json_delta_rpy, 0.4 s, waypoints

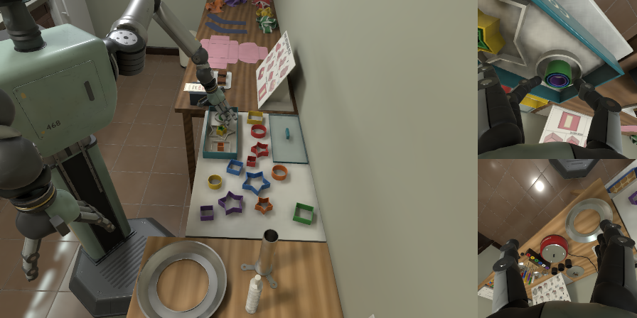R 440 -204 355, 0 0 -100, 0 100 0, 126, tips 0 -75 145, 23 74 147, 0 74 147, -23 74 147. L 101 668 47, 18 31 -93, -92 39 -5, 52, tips 0 36 145, 23 -98 134, 0 -34 147, -23 -94 136. Base. Camera 860 -241 896, -41 58 -70, 79 61 5

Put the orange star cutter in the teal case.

{"right": {"position": {"x": -0.5, "y": -0.9, "z": 0.1}, "rotation": {"roll": 0.1, "pitch": -0.1, "yaw": 0.0}}, "left": {"position": {"x": 25.3, "y": -18.9, "z": 27.6}, "rotation": {"roll": -1.9, "pitch": 0.5, "yaw": -4.4}, "grip": 0.46, "thumb": {"thumb_x": 0.0, "thumb_y": 2.6, "thumb_z": 0.0}, "index": {"index_x": 0.0, "index_y": -3.3, "index_z": -3.3}, "middle": {"middle_x": 0.0, "middle_y": -3.4, "middle_z": 0.0}, "ring": {"ring_x": 0.0, "ring_y": -5.9, "ring_z": -4.6}}}
